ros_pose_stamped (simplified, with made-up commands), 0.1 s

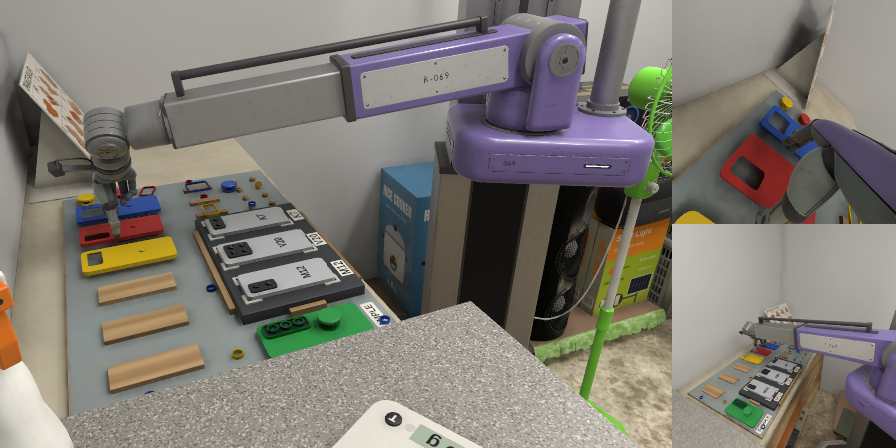R 178 -774 50, 0 1 -100, -86 -50 -1, 85, tips 15 -2 122, 24 97 121, 6 97 123, -9 32 78, -18 32 70. Base. Camera 1094 -257 526, -89 -8 -45, -9 100 0
pose: {position: {x: 0.1784, y: -0.7744, z: 0.0496}, orientation: {x: -0.867, y: 0.499, z: -0.001, w: 0.004}}
gripper: {position: 0.0845}
thumb: {thumb_x: 0.0149, thumb_y: -0.0024, thumb_z: 0.1218}
index: {index_x: 0.0241, index_y: 0.0970, index_z: 0.1212}
middle: {middle_x: 0.0064, middle_y: 0.0972, middle_z: 0.1229}
ring: {ring_x: -0.0085, ring_y: 0.0316, ring_z: 0.0782}
little: {little_x: -0.0182, little_y: 0.0322, little_z: 0.0702}
base: {forward: 0.0000, left: 0.0000, turn_left: 0.000}

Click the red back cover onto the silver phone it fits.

pose: {position: {x: 0.1780, y: -0.7734, z: 0.0445}, orientation: {x: -0.867, y: 0.499, z: -0.001, w: 0.003}}
gripper: {position: 0.0847}
index: {index_x: 0.0241, index_y: 0.0973, index_z: 0.1211}
middle: {middle_x: 0.0064, middle_y: 0.0974, middle_z: 0.1229}
ring: {ring_x: -0.0085, ring_y: 0.0315, ring_z: 0.0777}
little: {little_x: -0.0175, little_y: 0.0322, little_z: 0.0699}
base: {forward: 0.0001, left: 0.0000, turn_left: 0.000}
